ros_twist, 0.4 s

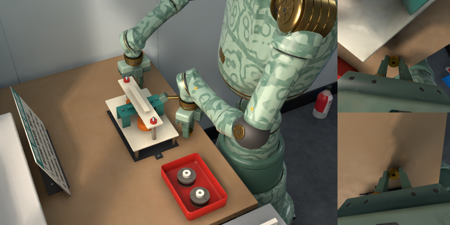R 406 -212 21, 1 0 -100, -95 -31 0, 29. L 247 41 21, 0 0 -100, -56 -83 0, 27. Base. Camera 440 1019 1059, -9 -72 -69, -99 13 0

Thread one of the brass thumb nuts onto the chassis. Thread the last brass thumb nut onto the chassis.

right_twist: {linear: {x: 0.014, y: 0.041, z: 0.171}, angular: {x: 0.00, y: -0.01, z: 1.17}}
right_gripper: {position: 0.019}
left_twist: {linear: {x: 0.089, y: 0.043, z: 0.179}, angular: {x: -0.01, y: 0.01, z: 1.14}}
left_gripper: {position: 0.000}
cmd_vel: {linear: {x: 0.000, y: 0.000}, angular: {z: 0.000}}
